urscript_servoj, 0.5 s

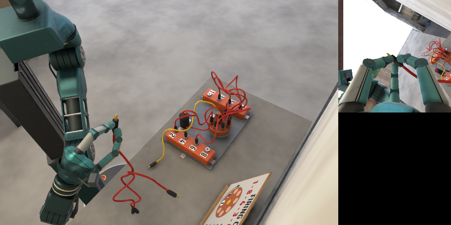R joints 106 50 73 149 -86 147, 135 -409 657, 87 46 15, 9 15 -98, 12, tips 0 -12 152, 13 8 152, -13 7 152. Torso joints 814. Base. Camera 149 -841 1180, 20 61 -77, 91 -40 -8
servoj([1.8421, 0.8792, 1.2725, 2.5940, -1.5008, 2.5605])
rq_move(235)
set_thumb([0.000, -0.012, 0.152])
set_index([0.013, 0.008, 0.152])
set_middle([-0.013, 0.007, 0.152])
set_torso([0.814])
set_base([0.000, 0.000, 0.0000])

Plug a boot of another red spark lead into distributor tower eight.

rq_move(255)
set_index([0.002, 0.003, 0.146])
set_middle([-0.002, 0.002, 0.146])
set_base([0.000, 0.000, -0.0002])
